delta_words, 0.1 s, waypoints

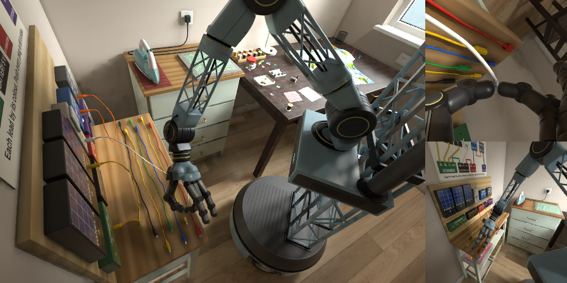R -25 704 289, 13 66 -74, 87 -44 -23, 3, tips 0 -14 157, 30 94 177, 0 11 160, -30 95 177. Base. Camera 1519, 8 75 66, 99 -10 0

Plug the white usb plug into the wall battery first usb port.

R left 18 up 11 away 24 tipnear 1 cw 13 tipright 12 close 3t500511494i500499500m500480487r500499500 B500500500
